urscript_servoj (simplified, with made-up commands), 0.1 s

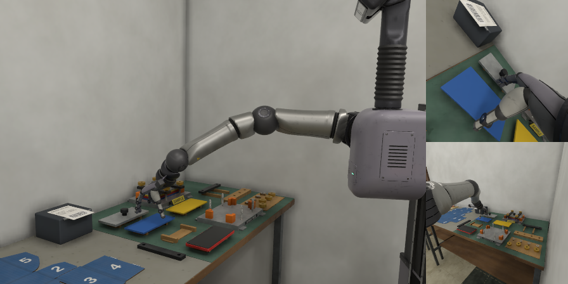R joints 98 10 38 48 95 42 -109, 698 -138 902, -1 0 -100, 92 -39 -1, 81, tips 13 -10 103, 20 89 104, 5 90 105, -8 34 55. Torso joints 809. Base. Camera 360 1003 1307, 12 -98 -15, -99 -13 2
servoj([1.7173, 0.1789, 0.6582, 0.8382, 1.6541, 0.7262, -1.9072])
rq_move(0)
set_thumb([0.013, -0.010, 0.103])
set_index([0.020, 0.089, 0.104])
set_middle([0.005, 0.090, 0.105])
set_ring([-0.008, 0.034, 0.055])
set_torso([0.809])
set_base([0.000, 0.000, 0.0000])

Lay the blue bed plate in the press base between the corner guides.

servoj([1.7129, 0.1769, 0.6579, 0.8301, 1.6518, 0.7229, -1.9076])
set_thumb([0.013, -0.010, 0.104])
set_middle([0.006, 0.090, 0.105])
set_ring([-0.008, 0.034, 0.056])
